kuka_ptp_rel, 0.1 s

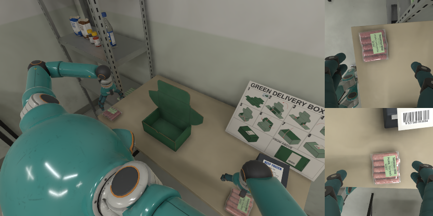R joints 108 115 -123 131 -102 50 -53, 331 -426 889, 23 2 -97, 3 -100 -1, 121, tips 0 -70 146, 12 68 147, -12 69 146. L joints 53 87 -47 128 -103 91 46, 360 367 905, 4 21 -98, 99 -17 1, 121, tips 0 70 146, 12 -68 147, -12 -68 147. Torso joints 469. Base. Camera -14 -390 1573, 53 49 -70, 63 -78 -7

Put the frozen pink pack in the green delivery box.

R: PTP_REL {A1 -0.21, A2 0.52, A3 0.16, A4 -0.51, A5 0.64, A6 -0.02, A7 -1.31}
R: GRIP(121.0)
L: PTP_REL {A1 -0.20, A2 0.30, A3 0.06, A4 -0.38, A5 0.20, A6 -0.12, A7 1.02}
